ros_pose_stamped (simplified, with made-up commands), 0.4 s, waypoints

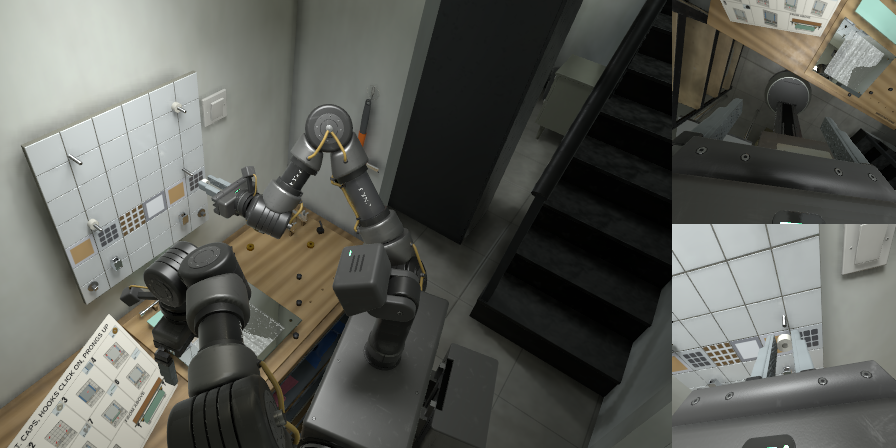R 606 -317 467, 96 -25 -11, -25 -97 1, 21. L 363 134 524, 0 0 -100, 0 -100 0, 110. Base. Camera 48 507 1315, 18 -69 -70, -93 -35 12
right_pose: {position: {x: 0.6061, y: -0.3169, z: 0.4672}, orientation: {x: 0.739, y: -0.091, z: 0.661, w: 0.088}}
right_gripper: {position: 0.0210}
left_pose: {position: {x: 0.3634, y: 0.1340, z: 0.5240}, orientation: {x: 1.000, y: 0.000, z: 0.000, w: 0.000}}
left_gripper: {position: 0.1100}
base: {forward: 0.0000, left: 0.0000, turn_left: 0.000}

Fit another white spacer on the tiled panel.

right_pose: {position: {x: 0.6207, y: -0.3209, z: 0.4678}, orientation: {x: 0.737, y: -0.093, z: 0.664, w: 0.086}}
right_gripper: {position: 0.0111}
left_pose: {position: {x: 0.3634, y: 0.1337, z: 0.5241}, orientation: {x: 1.000, y: 0.000, z: 0.000, w: 0.000}}
